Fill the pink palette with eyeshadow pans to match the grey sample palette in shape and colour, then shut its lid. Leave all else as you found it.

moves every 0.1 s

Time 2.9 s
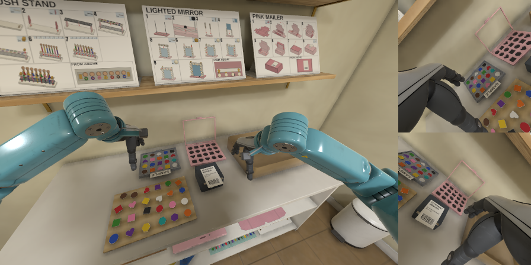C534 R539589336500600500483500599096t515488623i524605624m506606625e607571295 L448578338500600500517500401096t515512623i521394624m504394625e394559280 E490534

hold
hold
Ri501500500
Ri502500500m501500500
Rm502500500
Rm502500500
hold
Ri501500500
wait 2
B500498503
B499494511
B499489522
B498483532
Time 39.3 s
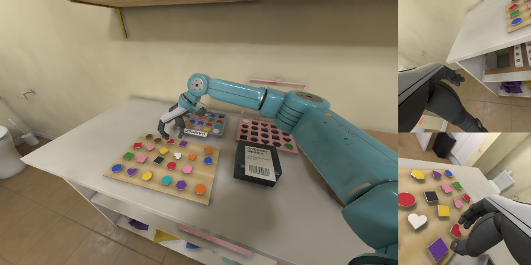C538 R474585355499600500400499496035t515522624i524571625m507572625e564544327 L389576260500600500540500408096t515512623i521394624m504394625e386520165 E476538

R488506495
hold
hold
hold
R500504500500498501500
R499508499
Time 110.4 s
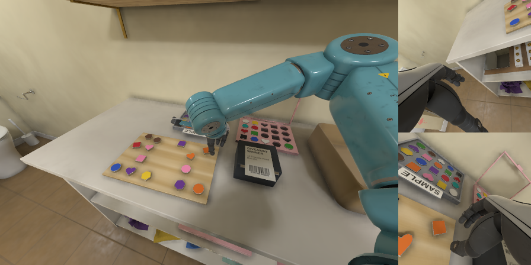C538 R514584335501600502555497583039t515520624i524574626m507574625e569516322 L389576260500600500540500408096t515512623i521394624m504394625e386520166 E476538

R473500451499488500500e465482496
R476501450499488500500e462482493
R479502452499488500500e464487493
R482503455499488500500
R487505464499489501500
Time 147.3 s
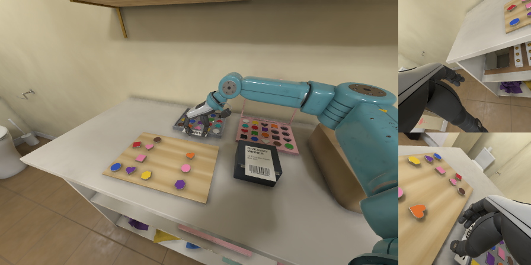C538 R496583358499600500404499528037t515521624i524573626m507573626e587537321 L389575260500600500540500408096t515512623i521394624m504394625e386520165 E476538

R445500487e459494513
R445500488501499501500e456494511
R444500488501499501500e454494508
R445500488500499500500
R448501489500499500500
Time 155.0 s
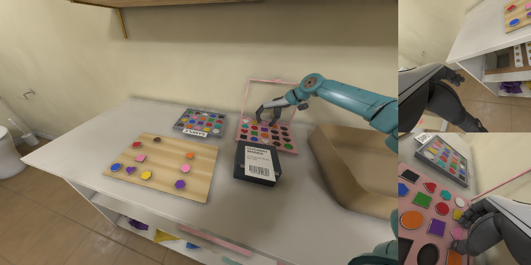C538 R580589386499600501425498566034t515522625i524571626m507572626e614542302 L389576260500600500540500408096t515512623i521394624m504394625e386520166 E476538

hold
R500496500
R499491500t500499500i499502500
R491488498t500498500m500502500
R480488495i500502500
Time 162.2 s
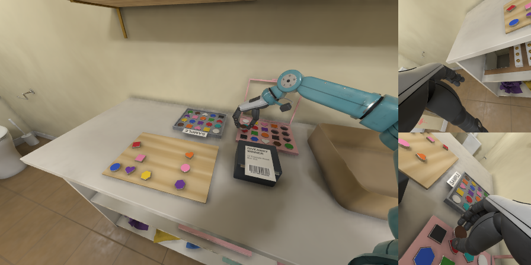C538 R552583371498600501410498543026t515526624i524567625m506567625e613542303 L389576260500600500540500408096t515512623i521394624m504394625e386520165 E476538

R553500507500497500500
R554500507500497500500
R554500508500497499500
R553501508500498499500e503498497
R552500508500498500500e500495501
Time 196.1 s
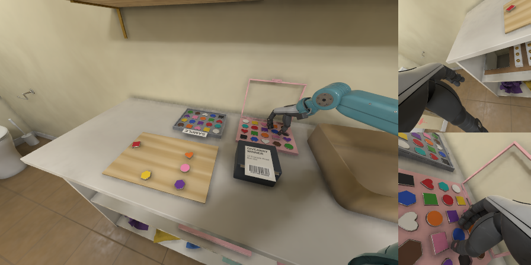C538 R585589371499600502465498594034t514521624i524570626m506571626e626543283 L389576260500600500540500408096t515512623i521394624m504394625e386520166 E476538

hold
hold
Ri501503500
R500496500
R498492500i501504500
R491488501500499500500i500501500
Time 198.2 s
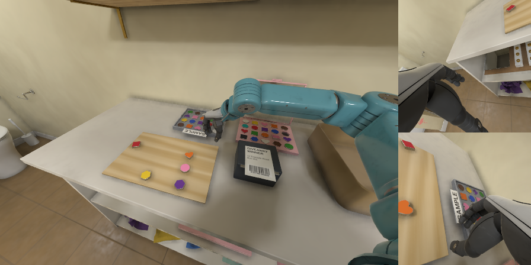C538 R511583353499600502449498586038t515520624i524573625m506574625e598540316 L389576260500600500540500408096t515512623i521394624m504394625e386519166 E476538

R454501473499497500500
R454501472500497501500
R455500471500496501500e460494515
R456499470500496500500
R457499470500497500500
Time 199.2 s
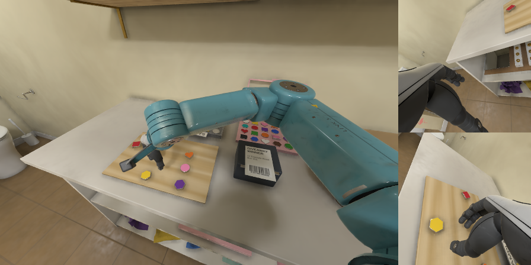C538 R465584321500600502439498580038t515520624i524573625m506574625e552537327 L389576260500600500540500408096t515512623i521394624m504394625e386520166 E476538

R472505477500497501500e469502496
R481508484500498501500
R490505492
hold
hold
hold
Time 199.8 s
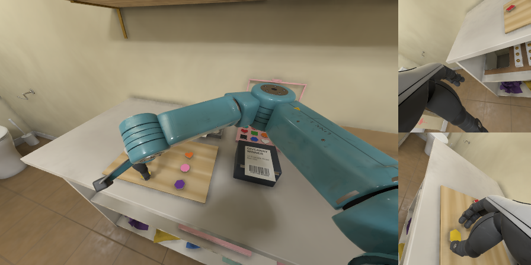C538 R458586316499600502438498578038t515520624i524573625m506574625e542539326 L389576260500600500540500408096t515512623i521394624m504394625e386520166 E476538

R500505500
R500509500
R500510500
R500508500
R500506500
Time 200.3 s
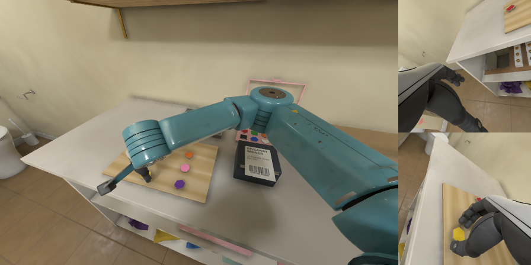C538 R458590316499600502438498578038t515520624i524573625m506574625e542541326 L389576260500600500540500408096t515512623i521394624m504394625e386520166 E476538

R500503500
R500501500
hold
Rt500505500i500494500m500495500
Rt500511500i500489500m500489500
Rt500503500i500499500m500499500
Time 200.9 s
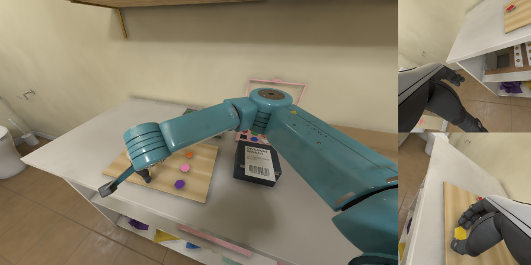C538 R458591316499600502438498578028t515525624i524568626m506569625e542541326 L389576260500600500540500408096t515512623i521394624m504394625e386520166 E476538

Rt500505499i499498499m500498499
Rt500506499i499498499m500497499
hold
hold
hold
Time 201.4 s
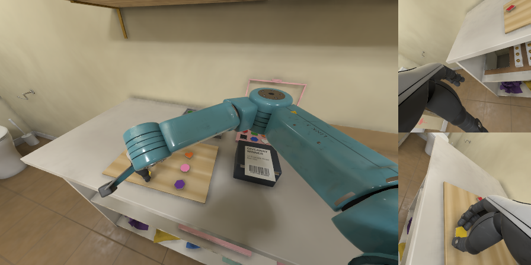C538 R458591316499600502438498578024t515528624i523566625m506568625e542541326 L389576260500600500540500408096t515512623i521394624m504394625e386520166 E476538

hold
R500499500
R500496500
R500492500
R504490504500502500500
R510488511499504500500t500503499i500499500m500497499
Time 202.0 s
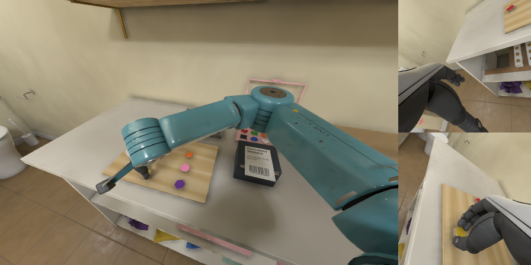C538 R459588316499600502438498579021t516530624i523565625m506567625e542540326 L389576260500600500540500408096t515512623i521394624m504394625e386520166 E476538

R518488520499507500500
R527490529500509500500i500499500e526492503
R535494534500510499500e535494503
R540497537500510499500e541498502
R543499537500510500500e544502500
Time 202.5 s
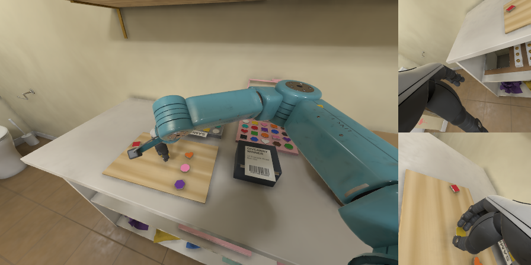C538 R474584331499600501452499587020t516530624i523564625m506567625e558537327 L389576260500600500540500408096t515512623i521394624m504394625e386520166 E476538

R545501535500511500500e544502497
R547500533500511500500e543502494
R548500531501510499500e542503492
R549500530500510499500e542501489
R549500528500510500500
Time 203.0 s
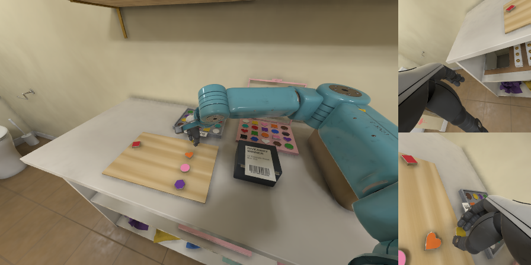C538 R499584348499600501469499595020t516530624i523564625m506567625e581539324 L389576260500600500540500408096t515512623i521394624m504394625e386519165 E476538

R551499526500511500500
R552501524500511500500
R552501522500510500500
R553500520500510499500
R555499518500510499500
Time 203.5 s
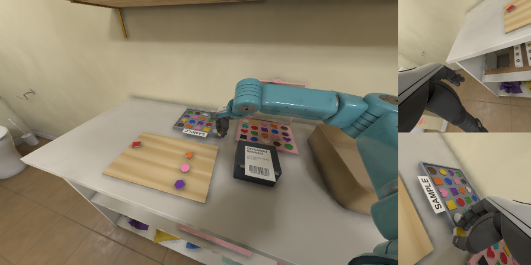C538 R527584361499600501488499599020t516530624i523564625m506567625e601541314 L389576260500600500540500408096t515512623i521394624m504394625e386520166 E476538

R555500516500510500500e530498476
R555500514501511500500
R556499512501511499500
R557500510500510499500
R557500508500510500500
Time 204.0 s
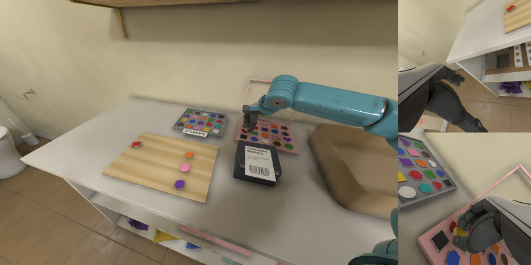C538 R554583367500600502505498600020t516530624i523564625m506567625e615542300 L389576260500600500540500408096t515512623i521394624m504394625e386519165 E476538

R557500505500510500500
R556500503500510499500
R555501501500511499500
R552503498500511500500
R544505497500510500500
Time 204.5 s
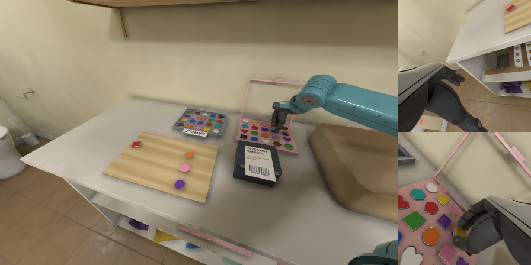C538 R586584369500600502526498597020t516530624i523564625m506567625e625543286 L389576260500600500540500408096t515512623i521394624m504394625e386519165 E476538

R533508497500508500500
R520508498500506499500
R508505499
hold
R500500500500500500500
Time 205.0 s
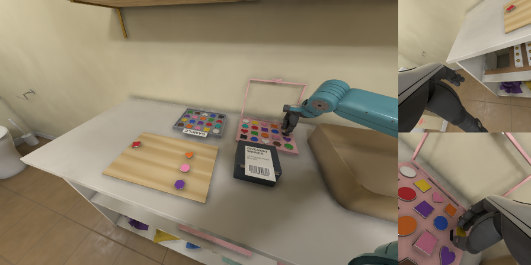C538 R596587368501600502534498594020t516530624i523564625m506567625e627543282 L389576260500600500540500408096t515512623i521394624m504394625e386519165 E476538

hold
R500500500500496500500
R499500500500490500500
R500501500500488500500
R500503500500489501500
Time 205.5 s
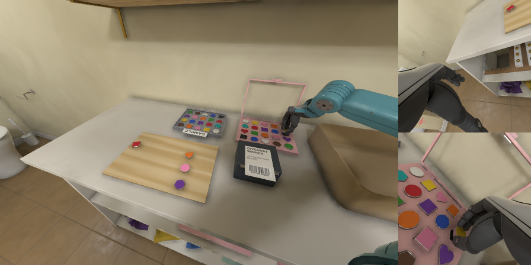C538 R596587368501600502521498598020t516530624i523564625m506567625e627543280 L389576260500600500540500408096t515512623i521394624m504394625e386520166 E476538

R500505500500493501500
R500505500500497500500
R500504501
hold
Rt500501500m500499500
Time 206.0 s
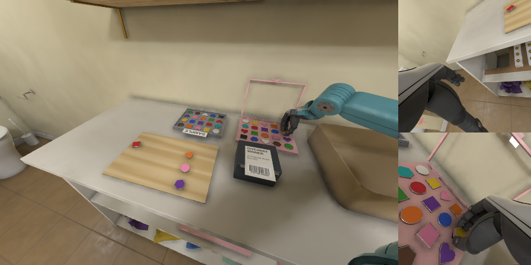C538 R596589368500600502517498599020t516529624i523564625m506566625e628543279 L389576260500600500540500408096t515512623i521394624m504394625e386520166 E476538

Rt500501500m500501500
Rt500499500i500501500m500502500
Ri500502500m500503500
Rt500498500i500503500m500503500
Rt500498500i500504500m500503500
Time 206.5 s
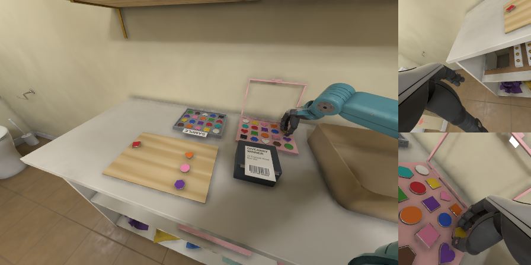C538 R596589368500600502517498599025t516527624i523566625m506569625e628543279 L389576260500600500540500408096t515512623i521394624m504394625e386519165 E476538

Rt500497500i500504500m500503500
hold
Rt500497500i500502500
Ri500502500
R500498500t500498500
R500494500
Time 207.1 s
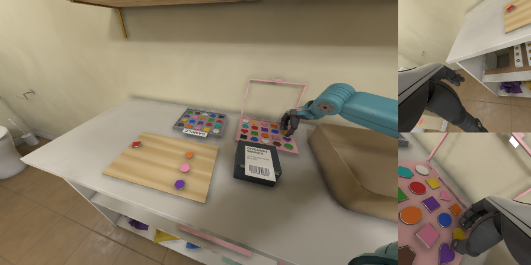C538 R596589368500600502517498599032t515523624i523571625m506571625e628543279 L389576260500600500540500408096t515512623i521394624m504394625e386519165 E476538

R500490500
R500489500
R500491500
R500495500
hold
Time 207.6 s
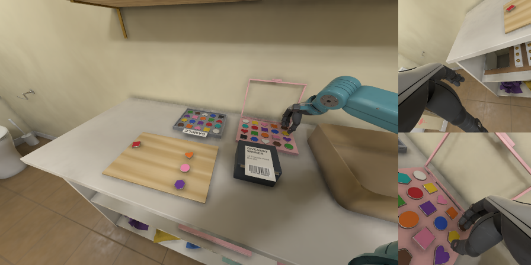C538 R596584368500600502517498599033t515523624i523571625m506571625e628543279 L389576260500600500540500408096t515512623i521394624m504394625e386519165 E476538

hold
R492501497500503500500
R484501492500506500500
R476501488500509500500
R472501486500510500500
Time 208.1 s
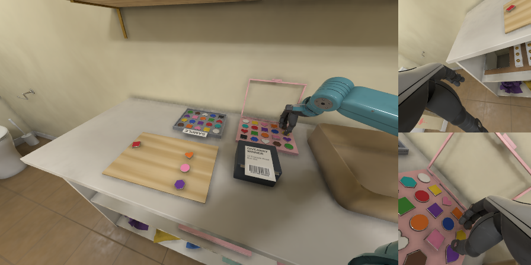C538 R590585365500600502525498597033t515523624i523571625m506571625e627543281 L389576260500600500540500408096t515512623i521394624m504394625e386519166 E476538

R476501488500509500500
R484501492500506500500
R492505496
R497508498499501500500
R499509500
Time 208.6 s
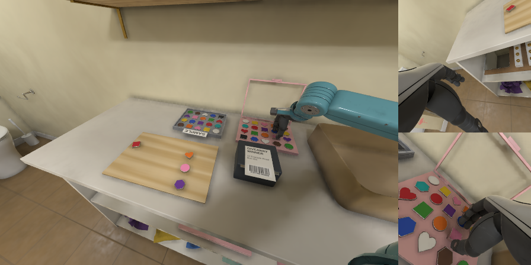C538 R582587361501600502534498594033t515523624i523571625m506571625e625543285 L389576260500600500540500408096t515512623i521394624m504394625e386519166 E476538

R500508500500500500500
R500505500
R500503500
hold
hold
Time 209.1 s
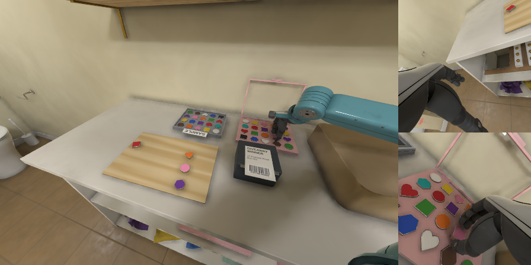C538 R582589361501600502534498594033t515523624i523571625m506571625e625543285 L389576260500600500540500408096t515512623i521394624m504394625e386519165 E476538

Rt500502500m500498500
Rt500504500i501497500m500496500
Rm500496500
Rt500504500m500496500
Ri500497500
Rt499500500i499501501m500499500
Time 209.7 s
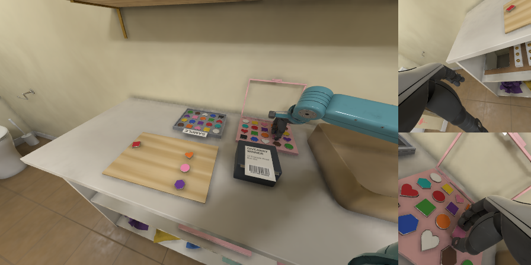C538 R582589361501600502534498594024t516528624i524568625m506566625e625543285 L389576260500600500540500408096t515512623i521394624m504394625e386519165 E476538

Rt500503499i499499500m500498499
Rt500499500i500501500m500501500
Rt500502500i500499500m500499500
Rt500503500i500499500m500499500
Ri500498500
Rt500499500i500499500m500500501
Ri500501500
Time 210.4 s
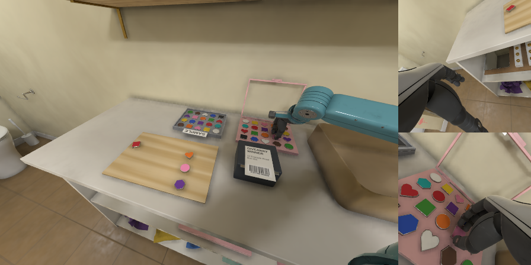C538 R582589361501600502534498594019t515531624i524566625m506565625e625543285 L389576260500600500540500408096t515512623i521394624m504394625e386519165 E476538

Rt500496500i500502500m500502500
Rt500495501i500504501m500505500
Rt500494501i500504501m500506500
Rt500495500i500503500m500505500
hold
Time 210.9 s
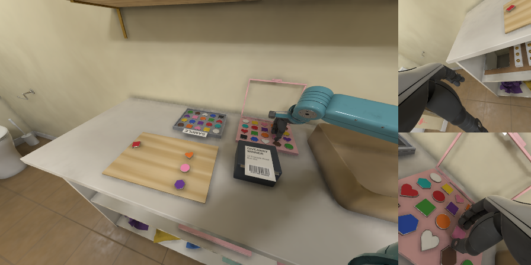C538 R582589361501600502534498594032t515524624i524571626m506571625e625543285 L389576260500600500540500408096t515512623i521394624m504394625e386519165 E476538

Rt500498500
hold
hold
R500496500
R500492500
R500489500
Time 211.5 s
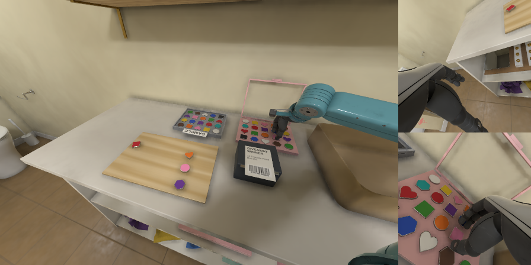C538 R582587361501600502534498594034t515522624i524571625m506572625e625543285 L389576260500600500540500408096t515512623i521394624m504394625e386519165 E476538

R500489500
R500493500
R500497500
hold
hold
